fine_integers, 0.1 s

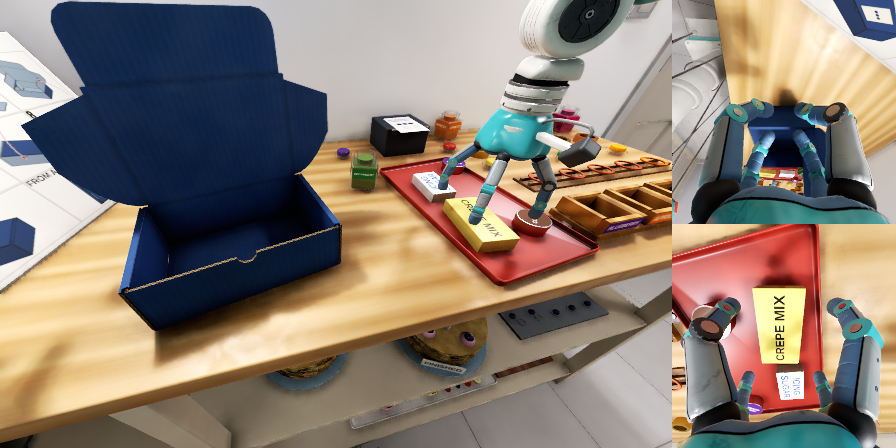R 361 -372 68, 0 0 -100, 86 50 0, 115, tips 0 -64 123, 64 0 123, 0 64 123, -64 0 123. L 444 215 162, 0 -22 -98, 67 72 -16, 36, tips 0 25 123, 24 0 123, 0 -25 123, -24 0 123. Base. Head -23 39. Camera 155 -33 274, 72 -30 -63, -39 -92 0
36099,-37183,6845,-15647,-27220,-16,11535,0,-6442,12300,6401,0,12332,0,6433,12319,-6434,0,12309,44379,21513,16173,10996,28385,-3067,3583,0,2456,12278,2433,0,12302,0,-2467,12327,-2431,0,12306,0,0,0,-3975,6814

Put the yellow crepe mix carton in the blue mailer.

36170,-37725,5215,-15806,-27220,-27,11524,0,-6524,12321,6355,0,12321,0,6364,12299,-6364,0,12281,44373,21523,16169,10992,28389,-3064,3640,0,2466,12277,2538,0,12382,0,-2500,12337,-2465,0,12317,4,0,0,-3969,6815
